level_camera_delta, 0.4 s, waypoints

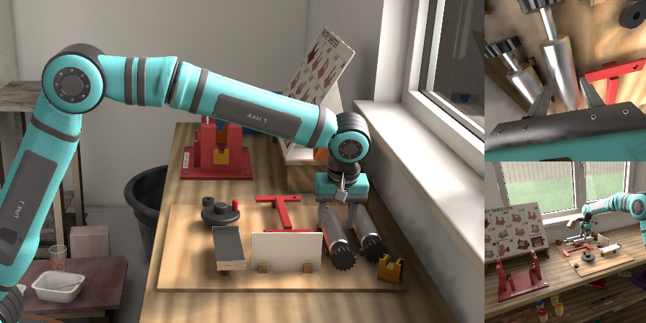R 224 608 1249, -1 97 24, -100 0 -3, 55. Base. Camera 1459, 1 35 94, 100 -2 0

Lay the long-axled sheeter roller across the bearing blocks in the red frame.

R499525500500501500500 B500501500
